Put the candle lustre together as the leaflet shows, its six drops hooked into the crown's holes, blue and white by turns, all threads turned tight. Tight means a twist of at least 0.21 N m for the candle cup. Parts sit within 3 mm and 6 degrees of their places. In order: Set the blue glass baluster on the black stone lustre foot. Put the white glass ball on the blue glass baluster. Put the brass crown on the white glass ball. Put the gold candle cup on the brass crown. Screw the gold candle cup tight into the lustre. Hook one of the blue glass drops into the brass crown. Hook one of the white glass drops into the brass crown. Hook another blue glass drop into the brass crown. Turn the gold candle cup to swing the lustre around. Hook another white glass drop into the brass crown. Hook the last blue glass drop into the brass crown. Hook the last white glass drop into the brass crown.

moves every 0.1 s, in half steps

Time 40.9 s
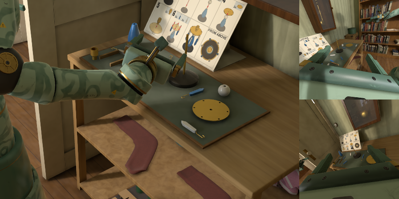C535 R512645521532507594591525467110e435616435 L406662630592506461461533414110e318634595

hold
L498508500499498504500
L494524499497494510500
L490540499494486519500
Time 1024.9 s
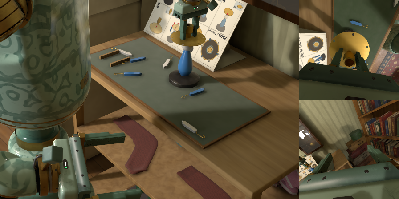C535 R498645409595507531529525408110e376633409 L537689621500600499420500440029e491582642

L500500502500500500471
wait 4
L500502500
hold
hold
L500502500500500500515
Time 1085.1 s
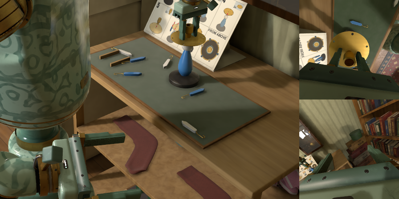C535 R498645409595507531529525408110e376632409 L537689621500600499420500440044e491582643

hold
L500500500500500500460
L500500500500500500460
L500500500500500500460
L500500500500500500490
L500500500500500500490
L500500500500500500490
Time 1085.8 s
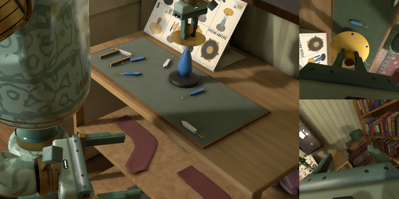C535 R498645409595507531529525408110e376632409 L537689621500600499420500440029e491582642

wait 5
L500502500
hold
hold
L500502500500500500515
hold
L498500500
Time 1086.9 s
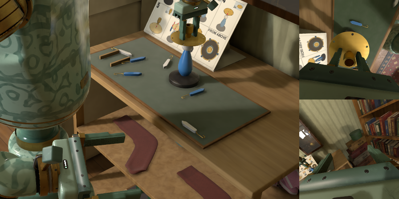C535 R498645409595507531529525408110e376632409 L537689621500600499420500440044e491582642

hold
hold
hold
L500500500500500500460
L500500500500500500460
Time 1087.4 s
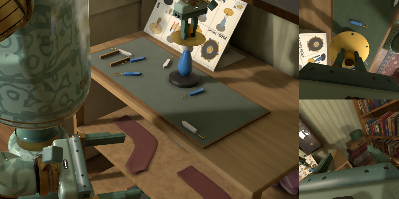C535 R498645409595507531529525408110e376632409 L537689621500600499420500440029e491582642

L500502500500500500471
hold
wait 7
L500502500500500500515
hold
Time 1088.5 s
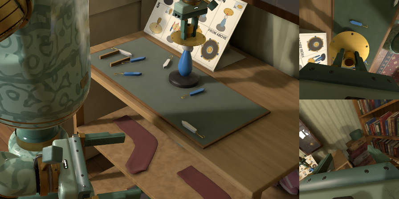C535 R498645409595507531529525408110e376632409 L537689621500600499420500440043e491582642

hold
hold
L498500502500500500460
L498500502500500500460
L500500500500500500461
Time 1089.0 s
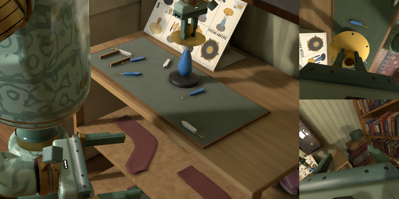C535 R498645409595507531529525408110e376632409 L537689621500600499420500440029e491582642

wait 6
L500502500
hold
hold
L500502500498500500515
hold
